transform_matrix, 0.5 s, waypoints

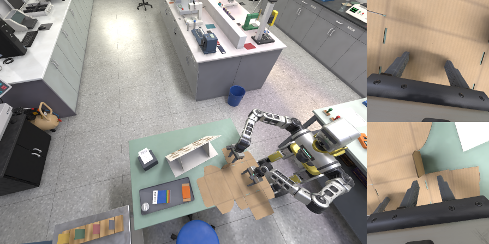R 579 -157 92, 27 15 -95, -2 -99 -16, 41. L 522 2 18, 39 0 -92, -1 -100 0, 80. Base. Camera 1051 132 1241, -17 -53 -83, -95 32 -1
right matrix: 0.964 -0.016 0.267 0.579 -0.057 -0.987 0.148 -0.157 0.261 -0.158 -0.952 0.092; gripper: 0.041
left matrix: 0.922 -0.014 0.386 0.522 -0.014 -1.000 -0.004 0.002 0.386 -0.001 -0.923 0.018; gripper: 0.080
base: 0.000 0.000 0.000

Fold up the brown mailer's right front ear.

right matrix: 0.964 -0.017 0.264 0.454 -0.045 -0.994 0.098 -0.181 0.261 -0.106 -0.959 0.059; gripper: 0.050
left matrix: 0.927 -0.018 0.376 0.522 -0.020 -1.000 0.001 0.002 0.375 -0.009 -0.927 0.007
